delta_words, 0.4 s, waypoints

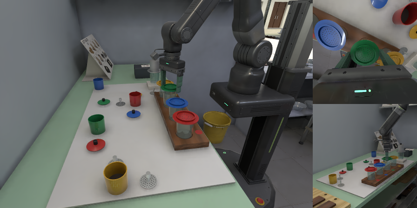R 66 281 712, 0 100 0, -64 0 77, 86. Base. Camera 409, 0 46 89, 100 -1 0

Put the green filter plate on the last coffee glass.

R down 10 near 2 cw 1 close 10 B500500500
